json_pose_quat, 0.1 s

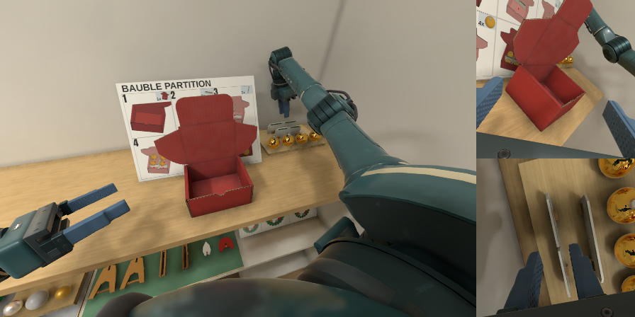R 540 -576 926, -8 -25 -96, -96 29 1, 30. L 381 47 963, 24 -97 -7, -90 -25 35, 110. Base. Camera 101 -47 1209, 65 -43 -63, -55 -84 0
{"right": {"position": [0.540, -0.576, 0.926], "rotation": [0.108, 0.591, -0.796, 0.077], "gripper": 0.030}, "left": {"position": [0.381, 0.047, 0.963], "rotation": [0.510, 0.648, -0.339, 0.453], "gripper": 0.110}, "base": [0.000, 0.000, 0.000]}

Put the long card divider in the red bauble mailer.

{"right": {"position": [0.540, -0.576, 0.915], "rotation": [0.108, 0.590, -0.796, 0.076], "gripper": 0.018}, "left": {"position": [0.381, 0.047, 0.964]}}
